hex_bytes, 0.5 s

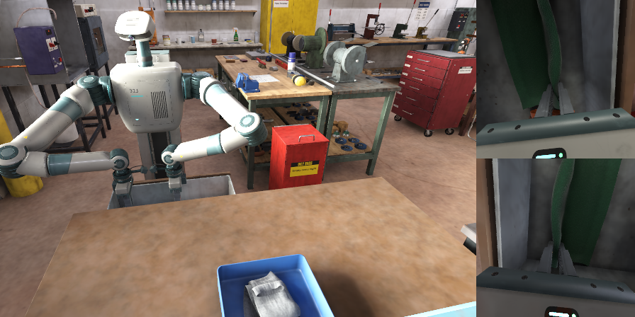R -461 791 952, 0 100 0, 19 0 -98, 15. L -263 792 991, 0 100 -1, -20 1 98, 14. Base. Camera 1499, 0 49 87, 100 0 0

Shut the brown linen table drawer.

8797BF34687F8078059BD7887752938008008009B3800800800
